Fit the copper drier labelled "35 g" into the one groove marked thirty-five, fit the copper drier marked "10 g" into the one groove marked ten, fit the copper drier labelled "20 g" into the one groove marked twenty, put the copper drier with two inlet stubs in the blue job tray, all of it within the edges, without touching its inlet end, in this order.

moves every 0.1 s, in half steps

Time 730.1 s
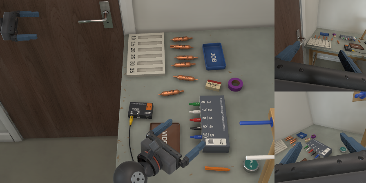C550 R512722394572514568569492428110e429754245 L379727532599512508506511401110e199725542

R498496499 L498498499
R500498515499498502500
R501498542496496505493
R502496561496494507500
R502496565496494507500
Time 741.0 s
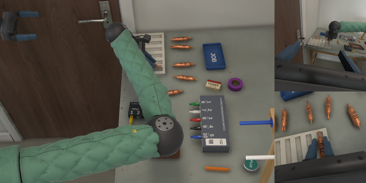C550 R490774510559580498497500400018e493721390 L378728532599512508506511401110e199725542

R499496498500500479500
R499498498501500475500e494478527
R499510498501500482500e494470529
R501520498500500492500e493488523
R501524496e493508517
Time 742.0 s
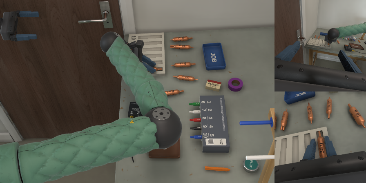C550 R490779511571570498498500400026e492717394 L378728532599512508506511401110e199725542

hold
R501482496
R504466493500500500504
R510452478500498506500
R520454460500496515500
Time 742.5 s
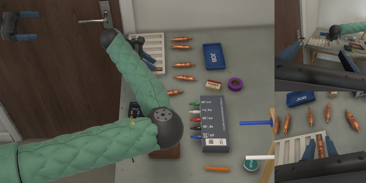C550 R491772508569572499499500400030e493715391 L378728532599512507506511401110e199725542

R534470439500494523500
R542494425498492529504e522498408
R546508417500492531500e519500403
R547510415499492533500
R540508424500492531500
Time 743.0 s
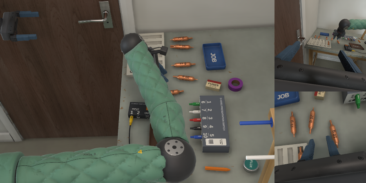C550 R502772489548588503506500400034e499713366 L378727532599512508506511401110e199725542

R534504433499492527500
R525504449498494520500
R516502467498496514500
R509500482 L498498499
hold
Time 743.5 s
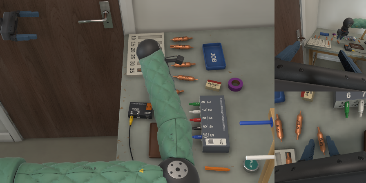C550 R507773479536593503510500401034e499713351 L378727532599513507506511401110e199725542

R499496498
L499498498
hold
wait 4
R499500502502500494500
R501506502503500488500
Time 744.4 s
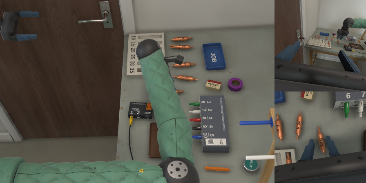C550 R507773479537593504510500401034e499713351 L378728532599513508506511401110e199725542

R508524500503500490500
R513538499
R513538499501500498500e499514512
R509526498e500504516
R504508499e499506510
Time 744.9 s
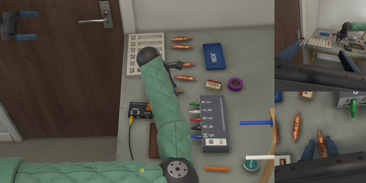C550 R509781480542591505510501401034e499715352 L379728532599513508506511401110e199725542

Re499510512
hold
R499498498500500500466
hold
hold
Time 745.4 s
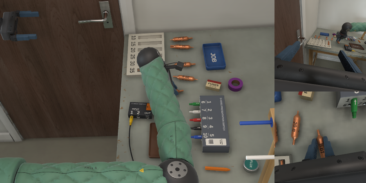C550 R509781480542591505510500401018e499716352 L378728532599512508506511401110e199725542

hold
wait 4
R501498496
hold
hold
hold
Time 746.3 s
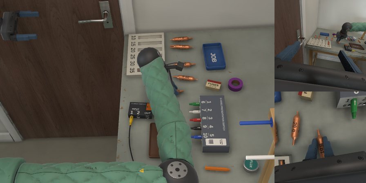C550 R510781480542591505510501401017e499716352 L378728532599512508506511401110e199725542

R501480498
R499460502
R495444519
R488440542502502501500
R480458569502504501500e497488584
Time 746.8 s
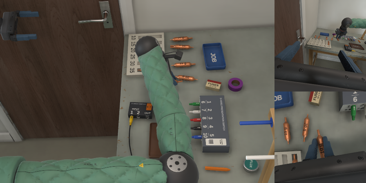C550 R508770486541591505509501400017e499713356 L378727532599513508506511401110e199725542

R476482591502504499500
R476498599502504499500
R476496601504506499500
R475496597506506500500
R475496597506504500500
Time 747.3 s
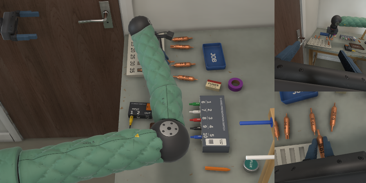C550 R502770513542591505504504400017e496713381 L378728532599512508506511401110e199725542

R477496597504504499500 L500496494
R477496597504504499500e464506606
R476496599504504499500e459500609
R476496599504504499500
R474498599506504500500
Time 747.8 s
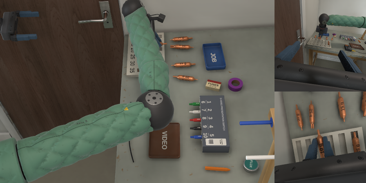C550 R496770540542591506500507400017e488714407 L378728532599512508506511401110e199725542

R475496595506504500500
R477498589504504499500
R479500581504504499500
R487510554
R495518526
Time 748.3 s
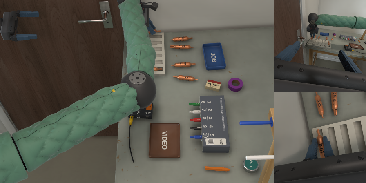C550 R491772560542590507497509400017e476715428 L378728532599512508506511401110e199725542

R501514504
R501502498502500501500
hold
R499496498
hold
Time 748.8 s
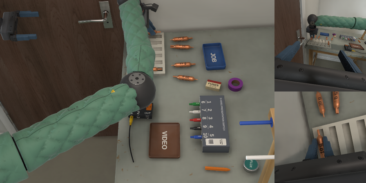C550 R491774561542590508497510401017e475716429 L378727532599512508506511401110e199725542

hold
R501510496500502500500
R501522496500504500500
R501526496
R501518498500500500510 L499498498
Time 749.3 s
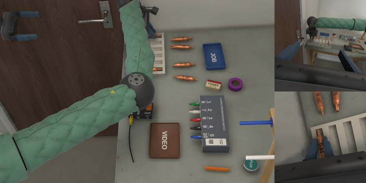C550 R491778561542590507495510401017e474718430 L379728532599512507506511401110e199725542

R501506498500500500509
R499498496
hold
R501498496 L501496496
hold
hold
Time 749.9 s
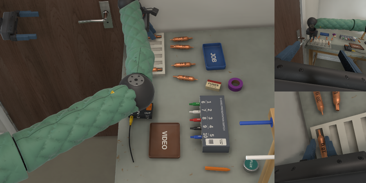C550 R491779561542590507495510401026e474719430 L378727532599512508506511401110e199725542

hold
R501476498
R502458492502500501503
R516448465501502498500
R531456436497506495500
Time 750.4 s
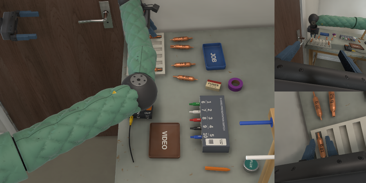C550 R494771556543590507495510401029e477716427 L378728532599512507506511401110e199725542

R543474414495510495500
R549494401495510495500 L501498496
R550504396493510494500
R550504396493510494505
R550502396493512494500e529496440
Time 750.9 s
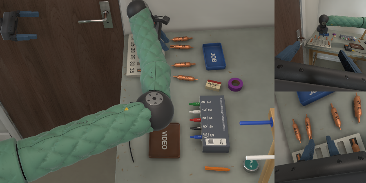C550 R506771531549587498486506401034e488714407 L378728532599512508506511401110e199725542

R550504398493512494500
R550502396493510494500
R550504398493510494500
R549504400493510494500
R544504409495510495500
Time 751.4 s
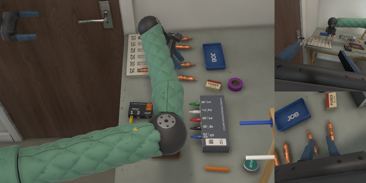C550 R519772505553584489477502403034e495713386 L378728532599512507506511401110e199725542

R532502430497508495500
R522500452497506497500
R511498476
hold
hold
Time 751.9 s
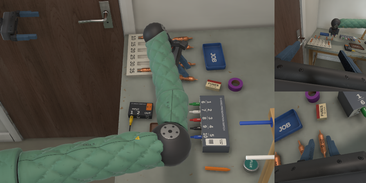C550 R523773497554583486474500403034e497713378 L378728532599512507506511401110e199725542

hold
R504510495
R506522493
R510530493
R510528494e496510515
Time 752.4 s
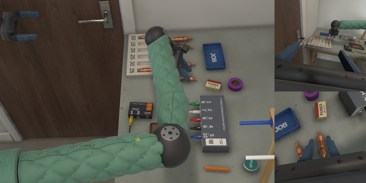C550 R524777496554583486474500404034e497715378 L378728532599512508506511401110e199725542

R507524496
R505516495
hold
R501500496
R501498498500500500466
hold
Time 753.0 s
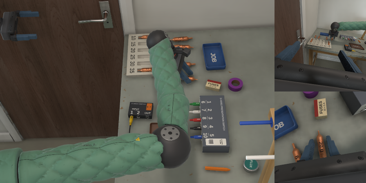C550 R525781495554583485474500403034e497715378 L378728532599512508506511401110e199725542

hold
hold
hold
hold
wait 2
R499476498
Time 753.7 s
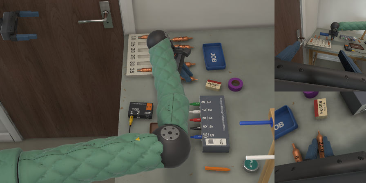C550 R525781496554583485474500403017e497715378 L378728532599512508506511401110e199725542

R496454501
R482442520500496500500
R463446544500494500500
R445462570500490500500
R435484583500488500500
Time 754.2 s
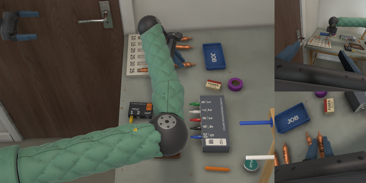C550 R517769507555583488479500402017e495711385 L378727532599512508506511401110e199725542

R432498587501486498500 L499498498
R430498586501486498500e468504591
R430496586500486500500e463502594
R431496584500486500500e461502595
R433500583500488500500
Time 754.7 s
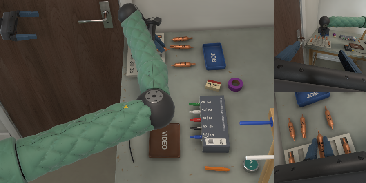C550 R498770531556582495492499400017e488711406 L378728532599512508506511401110e199724542

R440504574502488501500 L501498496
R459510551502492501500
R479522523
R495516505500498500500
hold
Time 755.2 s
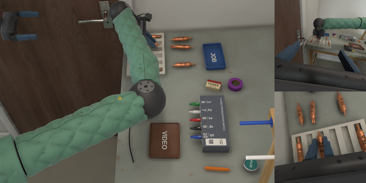C550 R491774541556583498497499400017e483714417 L378728532599512508506511401110e199725542

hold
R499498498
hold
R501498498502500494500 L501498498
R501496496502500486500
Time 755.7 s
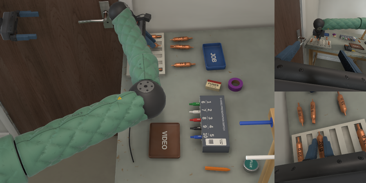C550 R491774541559581498497500400017e483714418 L378728532599512508506511401110e199725542

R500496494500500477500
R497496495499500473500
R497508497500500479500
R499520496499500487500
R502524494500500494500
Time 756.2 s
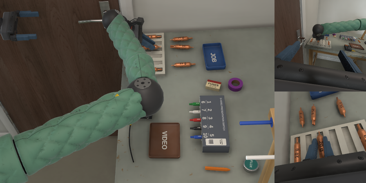C550 R491777540571570498497500400017e481714420 L378728532599512507506511401110e199725542

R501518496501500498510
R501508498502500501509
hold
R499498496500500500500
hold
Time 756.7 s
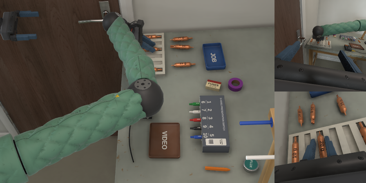C550 R491779540572570498497500400026e481715420 L378727532599512508506511401110e199725542

hold
hold
R501480498500500500503
R505462497500500500503
R530452498501502504503
R558458500502506509505
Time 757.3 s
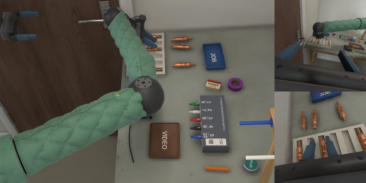C550 R495772540570571497496500400035e482712419 L378728532599512507506511401110e199725542

R585476501503510513500
R596498504502510515500
R599510503500510515500
R586508504501510513500
R566504502501508511500
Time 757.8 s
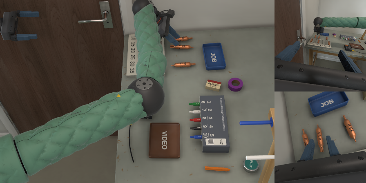C550 R518773542560579491486500401034e481713420 L378728532599513508506511401110e199725542

R544500500502504507500
R521498498501502502500
hold
hold
hold
R503510497
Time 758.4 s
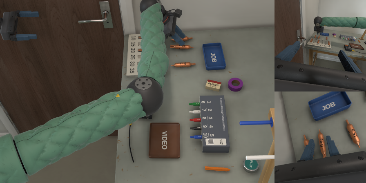C550 R522773542558581491485500401034e481713420 L378728532599512507506511401110e199725542

R507522496
R510530494
R510528494
R510524494
R507514496
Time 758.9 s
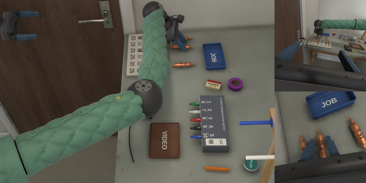C550 R525780541558581491485500401034e480717421 L378728532599512508506511401110e199725542

R503506497
hold
hold
R499498496502500501466
hold
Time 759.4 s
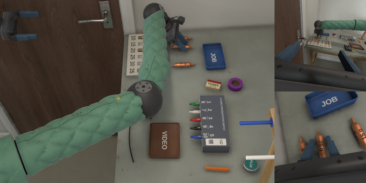C550 R525781541558581491485500401033e480718421 L378728532599512508506511401110e199725542

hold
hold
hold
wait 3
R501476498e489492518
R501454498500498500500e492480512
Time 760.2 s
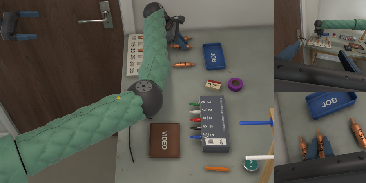C550 R525779542558581491485500401018e481717420 L378727532599512508506511401110e199725542

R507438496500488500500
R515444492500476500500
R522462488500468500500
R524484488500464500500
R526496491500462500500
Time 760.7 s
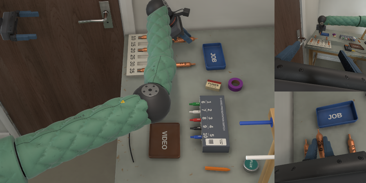C550 R530770540559581506510500400018e486711412 L378727532599512508506511401110e199725542

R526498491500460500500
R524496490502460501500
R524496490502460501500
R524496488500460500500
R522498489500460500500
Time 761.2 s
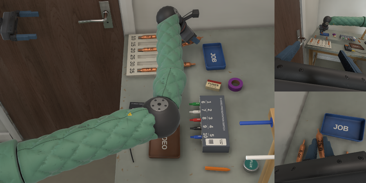C550 R536770538553581526545499410018e491711399 L378727532599512507506511401110e199724542

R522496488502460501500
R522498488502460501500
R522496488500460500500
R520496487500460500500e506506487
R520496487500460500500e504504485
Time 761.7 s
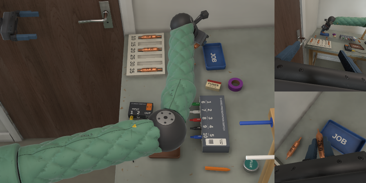C550 R542770535540581543574499433018e495711388 L378728532599512508506511401110e198725542

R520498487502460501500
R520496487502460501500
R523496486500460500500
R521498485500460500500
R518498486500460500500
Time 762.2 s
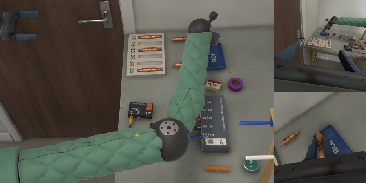C550 R547770533522581555593500463018e496713382 L378727532599513508506511401110e198725542

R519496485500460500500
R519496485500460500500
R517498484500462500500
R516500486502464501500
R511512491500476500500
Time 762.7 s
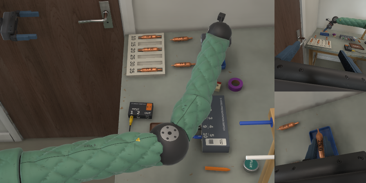C550 R552770529502581559600500496018e496718382 L378727532599513508506511401110e198725542

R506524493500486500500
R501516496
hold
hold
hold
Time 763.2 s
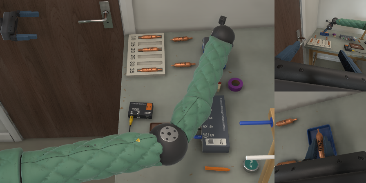C550 R553774529500581559600500500018e495721383 L378727532599512508506511401110e198725542

hold
R497510495
R498524493502498501500
R498528493
R497522495
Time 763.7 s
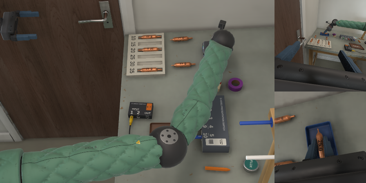C550 R553779528499580560600500501018e495723382 L378728532599513508506511401110e198725542

R497516495
R499514498501500498510
R499504498501500498508
hold
hold
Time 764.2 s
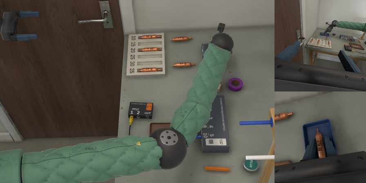C550 R552781528500580560600499501026e495725382 L378727532599512508506511401110e198725542

hold
hold
R501480498502500501503
R499460498502500501515
R496434493
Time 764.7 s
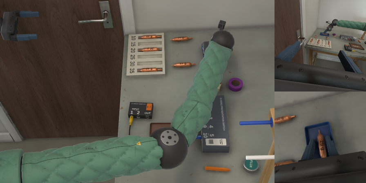C550 R552776528500580560600500501040e495723381 L379728532599513507506511401110e199725542

R489418487500500500535
R475412476
R462416464500500500529
R456424456e511468460
R458436459499500502513e508470465
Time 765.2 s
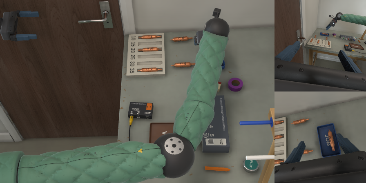C550 R544756521500580560600499500099e498714370 L378727532599512508506511401110e198725542

R467450470
R479468479
R489484489
R495492496
hold
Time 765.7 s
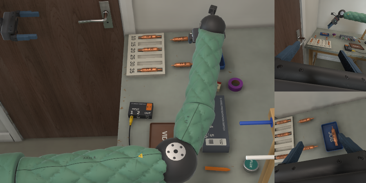C550 R541750517500580560600500500100e499710364 L379728532599513507506511401110e199725542

hold
hold
R499496496
R499496496
hold
R499496498
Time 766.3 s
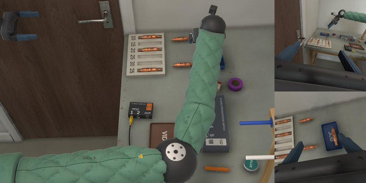C550 R541750517500580560600500501100e499710364 L378727532599513508506511401110e199725542

hold
hold
hold
hold
hold
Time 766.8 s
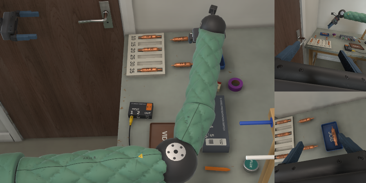C550 R541750517500580560600500501100e499710364 L378727532599513508506511401110e199725542

done
